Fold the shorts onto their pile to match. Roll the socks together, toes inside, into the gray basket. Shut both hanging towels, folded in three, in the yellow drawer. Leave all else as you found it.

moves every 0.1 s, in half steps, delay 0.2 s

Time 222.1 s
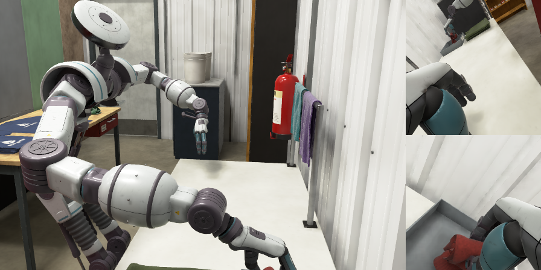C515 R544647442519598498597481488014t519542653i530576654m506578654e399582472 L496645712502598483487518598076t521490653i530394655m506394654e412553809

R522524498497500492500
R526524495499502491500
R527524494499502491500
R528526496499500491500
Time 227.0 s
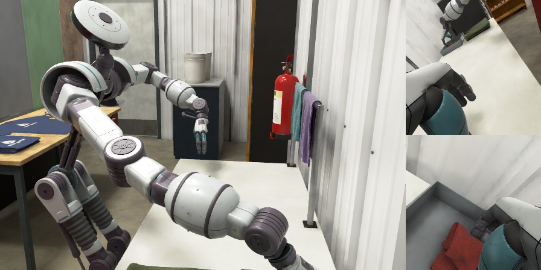C515 R563664438491600503598510485070t521513653i530603654m505604654e446586495 L496645712502598483487518598076t521490653i530394655m506394654e412553809

Re538484530
Rm501500500
hold
hold
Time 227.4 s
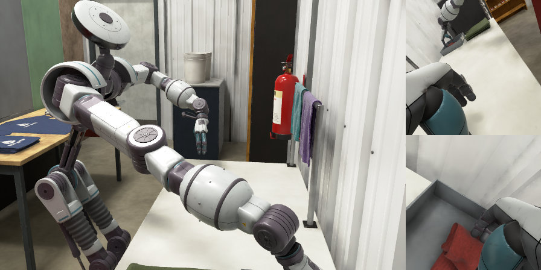C515 R563664438484599503597516484070t521513653i530603654m505604654e460581505 L496645712502598482487518598076t521490653i530394655m506394654e412553809

hold
hold
hold
hold
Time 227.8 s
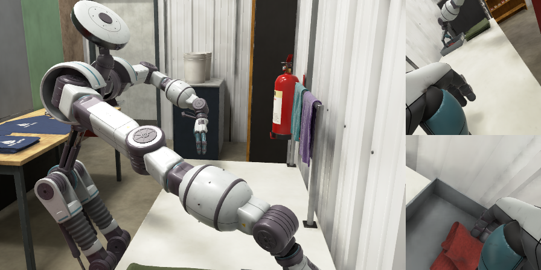C515 R563664438484599503597516484071t521512653i530603654m506604654e460581505 L496645712502598483487518598076t521490653i530394655m506394654e412553809

R500508500500506500500
R502514499500512500500t500499501i500501501m499500501e512502511
R502516496500516500500m499501501e499510503
R506510498501514497500i501501500e476516482
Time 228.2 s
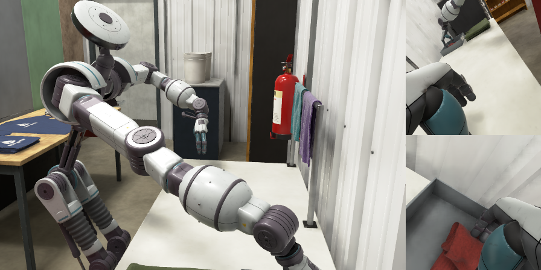C515 R563665438484599503597516481071t521512653i530603654m506604654e459581504 L496645712502598482487518598076t521490653i530394655m506394654e412553809

R500512496499514498500e460522467
R501506497501514497500e470512476
R499504498t500500499
R498504501500504500500m500500499
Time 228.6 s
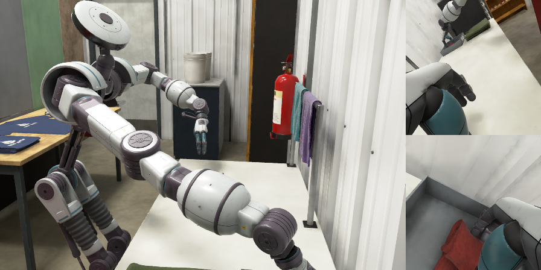C515 R564667437486599505595515471073t521511654i530604655m506604655e456584502 L496645712502598482487518598076t521490653i530394655m506394654e412553809

Ri499500500
Rt500501500i499499500m500498500
Rt500502500m500499500
Rt500507500i500496500m500498500
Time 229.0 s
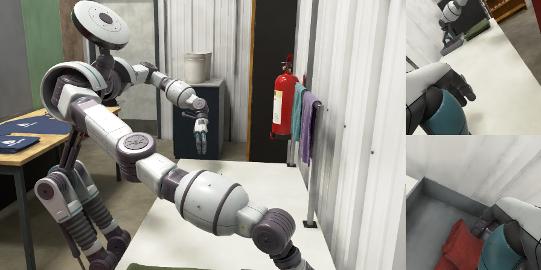C515 R564667438486599505594515468072t521512653i530605655m506604654e453585500 L496645712502598482487518598076t521490653i530394655m506394654e412553809

R500502500t500502500i500498500
Rt500504500i500497500m500498500
Rt500509500i500494500m500496500
R500502500t501514499i500490500m500494500
